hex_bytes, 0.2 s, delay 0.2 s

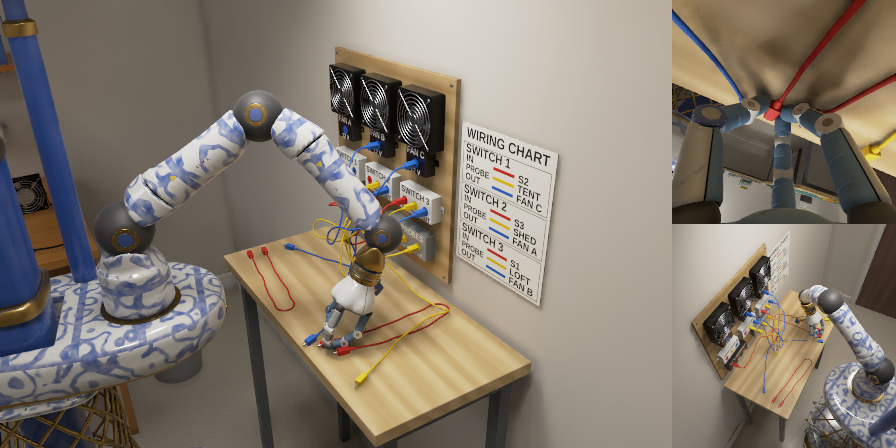R -39 756 1001, -43 89 -14, 39 4 -92, 10, tips 0 -25 147, 4 2 146, -9 3 148. Base. Camera 771, -2 44 90, 100 4 0

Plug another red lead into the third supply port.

7417A571C78B7F172EDEE8008CA7837087717088FD76C705800800800
